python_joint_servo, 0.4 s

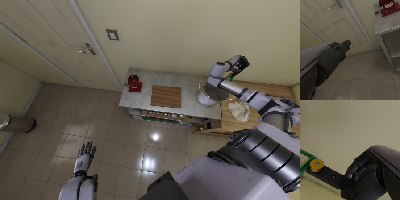R joints -23 66 94 -10 -95 33, 261 -766 464, -69 -68 -26, 70 -71 0, 19, tips 15 29 124, 22 64 126, 5 63 125, -12 63 122, -31 62 109. L joints -38 32 130 16 -51 14, 301 340 264, 0 0 -100, -99 15 0, 28, tips 55 -104 74, 30 -143 97, 5 -150 106, -20 -144 97, -44 -120 89. Torso joints 778. Base. Head -32 69. Camera 207 -29 1005, 31 -19 -93, -53 -85 0
right.servo_j([-0.408, 1.153, 1.632, -0.176, -1.664, 0.575])
right.gripper.move(0.019)
right.move_thumb(0.015, 0.029, 0.124)
right.move_index(0.022, 0.064, 0.126)
right.move_middle(0.005, 0.063, 0.125)
right.move_ring(-0.012, 0.063, 0.122)
right.move_little(-0.031, 0.062, 0.109)
left.servo_j([-0.659, 0.552, 2.262, 0.281, -0.895, 0.247])
left.gripper.move(0.028)
left.move_thumb(0.055, -0.104, 0.074)
left.move_index(0.030, -0.143, 0.097)
left.move_middle(0.005, -0.150, 0.106)
left.move_ring(-0.020, -0.144, 0.097)
left.move_little(-0.044, -0.120, 0.089)
torso.move(0.778)
base.move(0.000, 0.000, 0.000)
head.move(-0.557, 1.201)

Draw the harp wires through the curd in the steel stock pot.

right.servo_j([-0.408, 1.154, 1.632, -0.177, -1.665, 0.574])
right.gripper.move(0.005)
right.move_thumb(0.020, 0.078, 0.094)
right.move_index(0.019, 0.034, 0.112)
right.move_middle(0.005, 0.047, 0.118)
right.move_ring(-0.011, 0.055, 0.119)
right.move_little(-0.034, 0.059, 0.109)
left.servo_j([-0.658, 0.549, 2.262, 0.281, -0.897, 0.244])
left.move_index(0.030, -0.144, 0.096)
left.move_middle(0.005, -0.153, 0.102)
left.move_ring(-0.021, -0.144, 0.097)
left.move_little(-0.045, -0.122, 0.085)
